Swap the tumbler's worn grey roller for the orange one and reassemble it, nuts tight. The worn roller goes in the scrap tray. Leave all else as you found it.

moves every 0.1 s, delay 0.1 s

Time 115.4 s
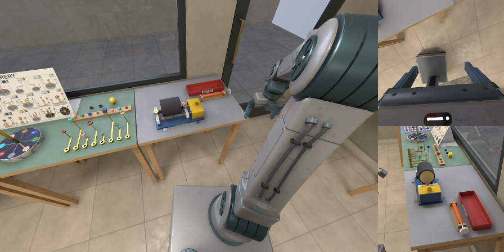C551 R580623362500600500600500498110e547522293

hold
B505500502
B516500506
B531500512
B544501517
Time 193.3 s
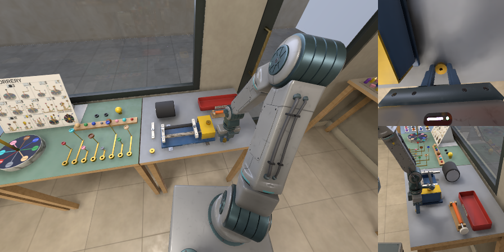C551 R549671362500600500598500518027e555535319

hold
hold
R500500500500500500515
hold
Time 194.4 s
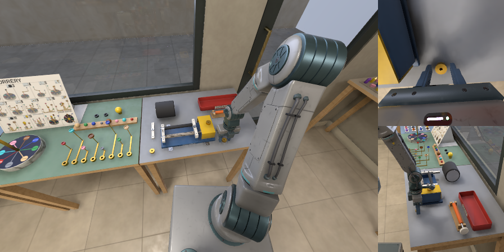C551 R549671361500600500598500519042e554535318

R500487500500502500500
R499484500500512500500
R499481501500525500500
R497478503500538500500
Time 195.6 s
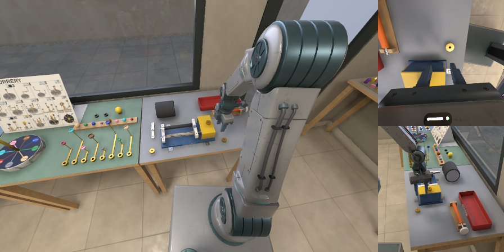C551 R538647369500600500506500400042e536526306

R480495514500551500500e487503506
R479498514500551500500
R479500514500550500500
R482505513500542500500
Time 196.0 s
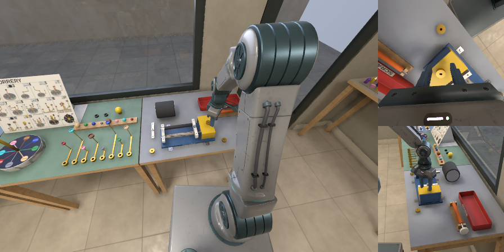C551 R529646375500600500435500424042e529528310

R487509510501532500500
R494512505501519500500
R498513501
R500511500
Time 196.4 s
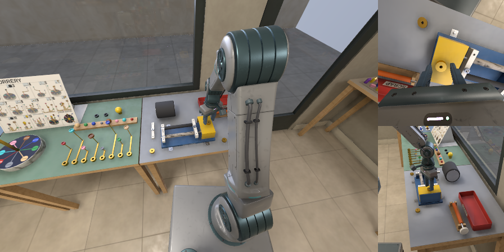C551 R525650378500600500415500448042e525531314

R500508500
hold
hold
hold
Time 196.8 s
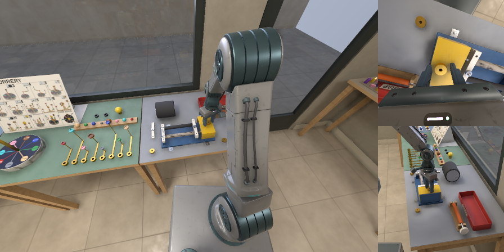C551 R525652378500600501415500447042e524532315

R500500500500500500460
R500500500500500500460
R500500500500500500474
hold
R500500500500486500500
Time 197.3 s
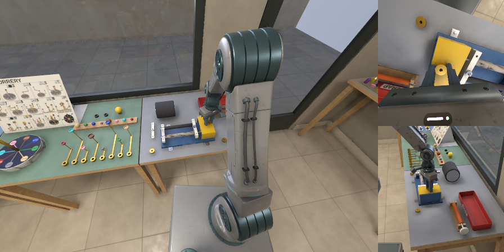C551 R525652378500600501415501447026e524532315

R500500500500463500500
R500500500500447501500
R500500500500441501500
R500500499500441500500
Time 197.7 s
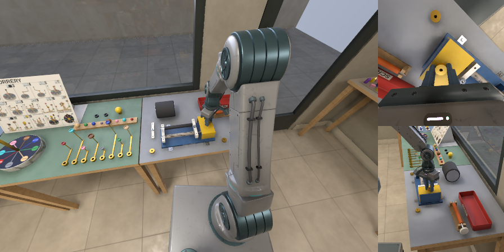C551 R525652378500600501459501409026e530531315

R499500499500441500500
R499500499499441500500
R499500499499441500500e519502503
R499501499500440500500
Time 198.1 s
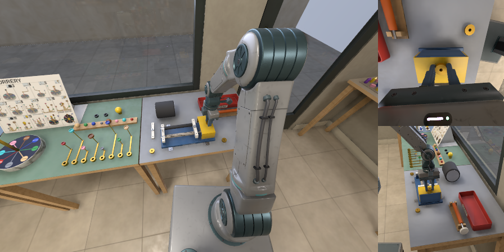C551 R525652378500600501545501411026e537532316

R500501499499440501500
R500501499499441501500
R500501498500441500500
R500501498500441500500
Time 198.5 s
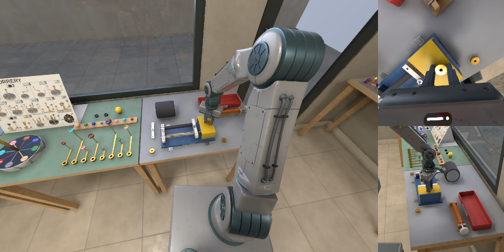C551 R525652378500600500598500480026e544533317

R500501498500441500500
R500501498500441500500
R500501498499441500500e522506504
R500501498499441500500
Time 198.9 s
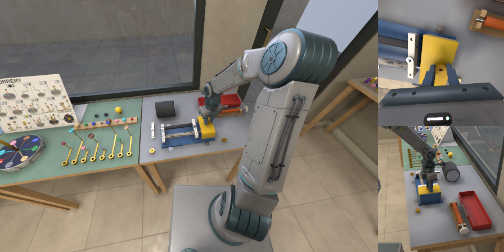C551 R525652378500600500577500564026e552534318

R500501498500440501500
R500501498500440501500
R500501499499441500500
R500501499500441500500
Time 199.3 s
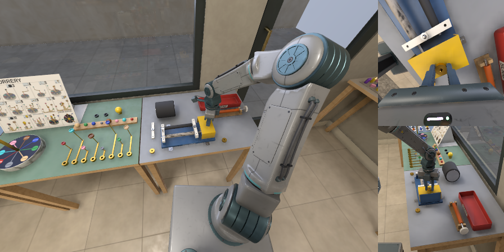C551 R525652378500600500498500600026e561538319

R500501499500441501500
R500501499500441501500e527515506
R500501499500441501500
R500501499500454501500
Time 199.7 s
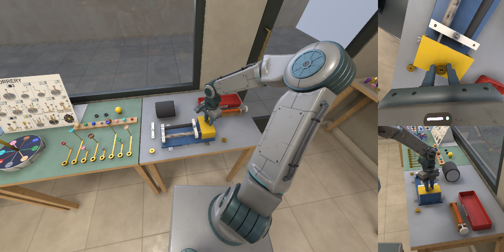C551 R525652378500600500421500561026e571543321

R500501499500478501500
hold
hold
R500501499499525500511
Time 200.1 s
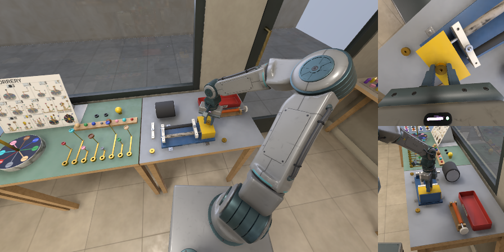C551 R525652378500600500406500534026e573545322

R500501499499550500500
R499500500500559500500
R500500500500559500500
R500500500500559500500
